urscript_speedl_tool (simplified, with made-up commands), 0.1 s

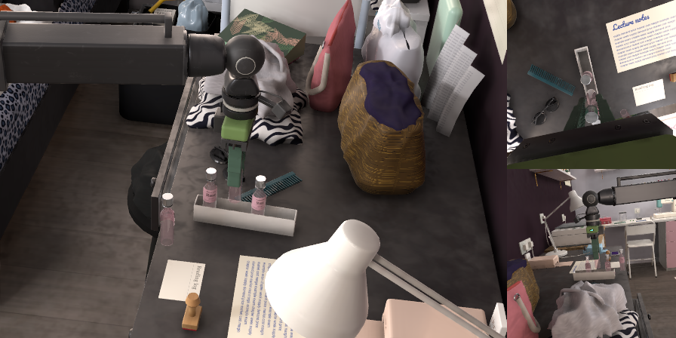R 37 966 1280, 1 100 0, -16 0 -99, 25. Camera 1082, 4 60 80, 100 -7 0

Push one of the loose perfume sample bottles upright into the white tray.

speedl(in_tool([-0.001, 0.001, 0.070, 0.00, 0.00, 0.00]), a=5)
rq_move(254)
